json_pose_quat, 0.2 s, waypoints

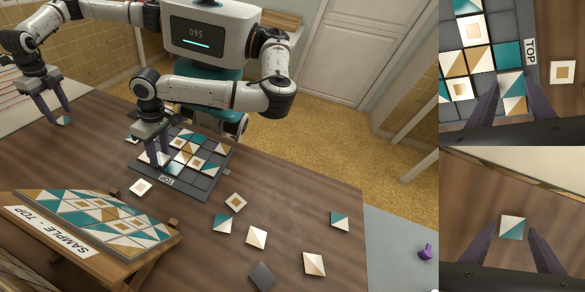R 461 -406 37, 0 0 -100, -98 -18 0, 62. L 458 44 44, 0 0 -100, 100 0 0, 47. Base. Camera 792 361 555, -66 -24 -71, -42 90 9
{"right": {"position": [0.461, -0.406, 0.037], "rotation": [0.000, 0.769, -0.640, 0.001], "gripper": 0.062}, "left": {"position": [0.458, 0.044, 0.044], "rotation": [0.000, -0.708, -0.706, 0.000], "gripper": 0.047}, "base": [0.000, 0.000, 0.000]}

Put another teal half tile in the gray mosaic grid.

{"right": {"position": [0.460, -0.405, 0.024]}, "left": {"position": [0.457, 0.043, 0.032], "gripper": 0.037}}
